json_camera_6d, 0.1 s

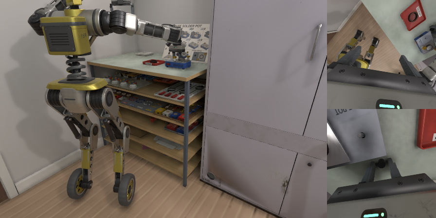R 99 -348 1472, 2 91 41, -80 -23 56, 36. L -252 -562 1240, 3 91 41, 100 -3 1, 110. Base. Camera 1156, -3 -91 -41
{"right": {"position": [0.099, -0.348, 1.472], "rotation": [-0.601, 0.341, -0.723, -0.799, -0.229, 0.557], "gripper": 0.036}, "left": {"position": [-0.252, -0.562, 1.240], "rotation": [-0.021, -0.408, 0.913, 0.999, -0.033, 0.008], "gripper": 0.110}, "base": [0.000, 0.000, 0.000]}

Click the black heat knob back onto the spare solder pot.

{"right": {"position": [0.099, -0.348, 1.472], "rotation": [-0.601, 0.341, -0.723, -0.798, -0.229, 0.557], "gripper": 0.000}, "left": {"position": [-0.252, -0.562, 1.240], "rotation": [-0.021, -0.408, 0.913, 0.999, -0.033, 0.008], "gripper": 0.110}, "base": [0.000, 0.000, 0.000]}
